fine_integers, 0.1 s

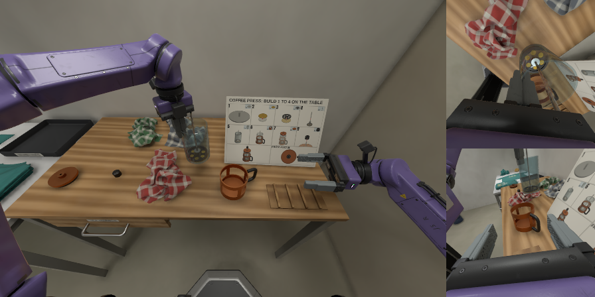R 412 -257 1025, 17 97 -17, 98 -18 0, 94. L 510 137 1098, 0 0 -100, 57 -82 0, 5. Base. Head 0 45. Camera 132 0 1403, 71 0 -71, 0 -100 0
41244,-25685,102458,-14797,-12344,-12358,9400,51025,13699,109845,-29932,-9403,-1,475,0,0,0,12,7870

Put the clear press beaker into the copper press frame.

41203,-25670,102478,-14800,-12348,-12363,9400,49037,11483,111034,-29983,-9421,-9,41,-4,3,3,30,7863
